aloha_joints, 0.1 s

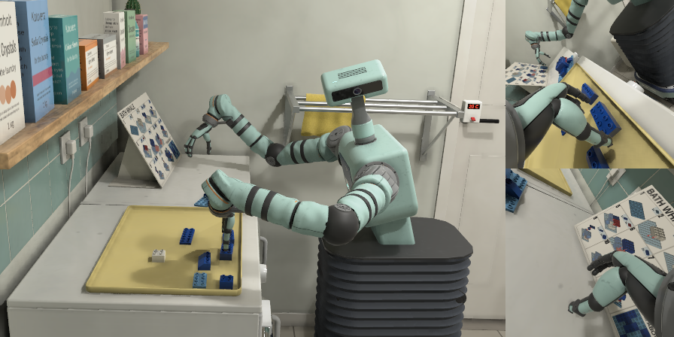R joints 65 48 17 72 99 -129 16, 640 -413 927, -1 0 -100, 86 51 -1, 64, tips 13 1 104, 18 78 105, 3 78 105. L joints 66 83 -36 92 156 -103 -36, 515 317 901, 0 0 -100, 5 100 0, 48, tips 13 2 105, 13 -80 105, 5 -37 62. Torso joints 125. Base. Camera 497 1695 1527, -3 -95 -30, -100 2 4
[1.144, 1.452, -0.625, 1.599, 2.730, -1.789, -0.622, 0.59, 0.013, 0.002, 0.105, 0.013, -0.080, 0.105, 0.005, -0.037, 0.062, 1.142, 0.839, 0.296, 1.263, 1.725, -2.254, 0.285, 0.80, 0.013, 0.001, 0.104, 0.018, 0.078, 0.105, 0.003, 0.078, 0.105, 0.125, 0.000, 0.000, 0.000]

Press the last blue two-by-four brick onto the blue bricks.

[1.144, 1.451, -0.627, 1.601, 2.726, -1.787, -0.618, 0.59, 0.013, 0.001, 0.105, 0.013, -0.080, 0.105, 0.005, -0.037, 0.062, 1.142, 0.839, 0.296, 1.262, 1.724, -2.254, 0.284, 0.80, 0.012, 0.000, 0.104, 0.018, 0.077, 0.106, 0.003, 0.077, 0.105, 0.125, 0.000, 0.000, 0.000]
